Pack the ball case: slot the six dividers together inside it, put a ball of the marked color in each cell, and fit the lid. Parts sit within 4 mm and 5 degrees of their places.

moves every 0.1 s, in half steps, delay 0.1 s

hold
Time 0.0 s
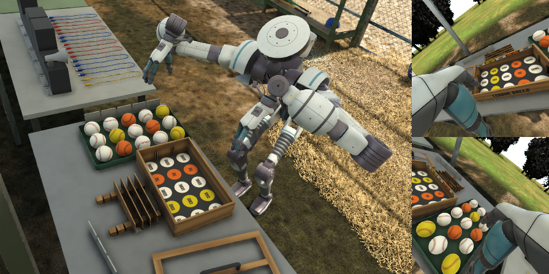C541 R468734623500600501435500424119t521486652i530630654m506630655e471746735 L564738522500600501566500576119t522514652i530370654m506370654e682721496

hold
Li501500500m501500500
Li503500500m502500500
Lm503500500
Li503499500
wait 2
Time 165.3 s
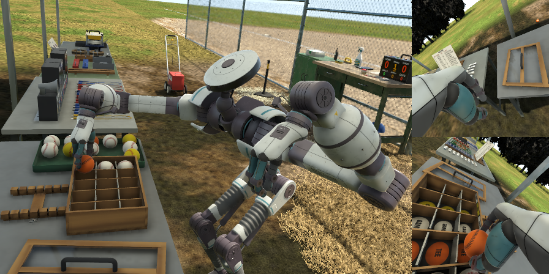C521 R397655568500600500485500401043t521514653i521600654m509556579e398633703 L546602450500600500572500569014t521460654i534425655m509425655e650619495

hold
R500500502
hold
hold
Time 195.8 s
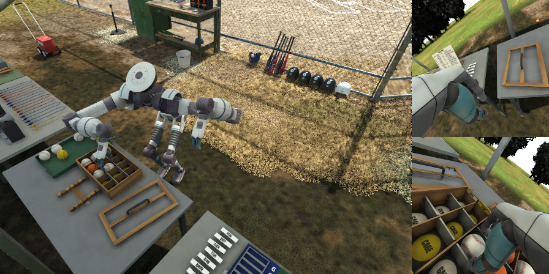C542 R323814535500600500473500404049t521510653i521606655m509554589e235787622 L484752516500600500523500597014t521460654i534425655m509425655e546769610

hold
hold
R500494500
R499470501
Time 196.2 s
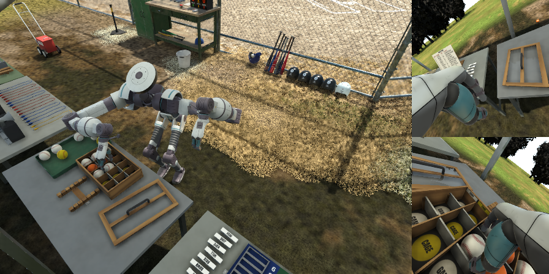C542 R323814535500600500473500404049t521510653i521606655m509554592e235787622 L484752516500600500523500597014t521460654i534425655m509425655e546769610

R493446504
R465444516
R435454530
R409474540
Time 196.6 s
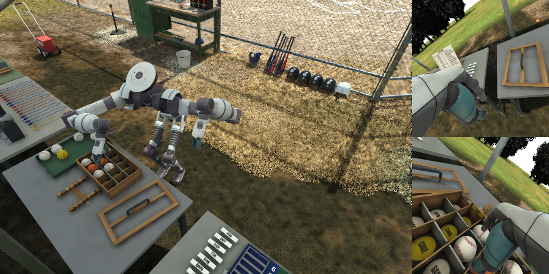C542 R316803538500600500473500404049t521510653i521606655m509554592e231781628 L484753515500600500523500597014t521460654i534425655m509425655e546769610

R399490544
R399500547
R400500545
R400502545500500500500
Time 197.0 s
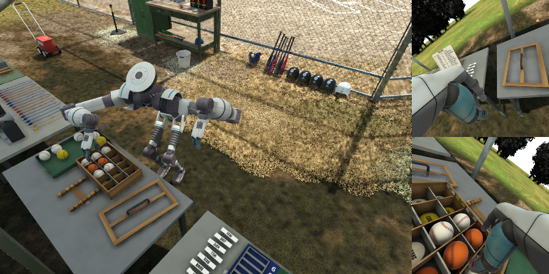C542 R294802548500600500473500404049t521510653i521606655m509554592e220781651 L484752516500600500523500597014t521460654i534425655m509425655e546769610

R399500544e471488611
R399500544e475484612
R399498544
R400498545
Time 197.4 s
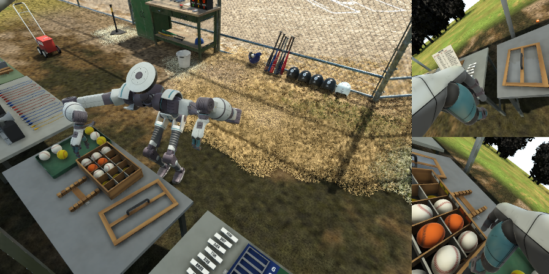C542 R272802557500600500473500404049t521510653i521606655m509554592e215778675 L484752516500600500523500597014t521460654i534425655m509425655e546769610

R400500545
R399500544
R399500544
R399500544
